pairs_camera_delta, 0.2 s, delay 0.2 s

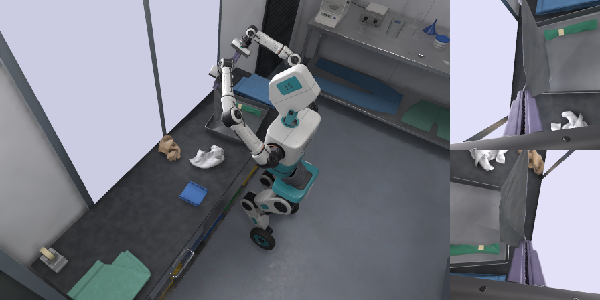R 36 -544 2031, -48 61 63, -79 -61 -1, 2. L -58 -379 1887, -26 27 93, 88 47 11, 3. Base. Camera 1639, 6 -62 -78

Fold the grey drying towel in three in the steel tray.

R: position x=-17 y=+6 z=+17 rotation rx=+0.1 ry=+0.6 rz=-0.5 grip=-1 | L: position x=-17 y=+6 z=+17 rotation rx=-0.3 ry=-0.4 rz=+0.2 grip=+3 | base forward=+0 left=+0 turn_left=+0.0
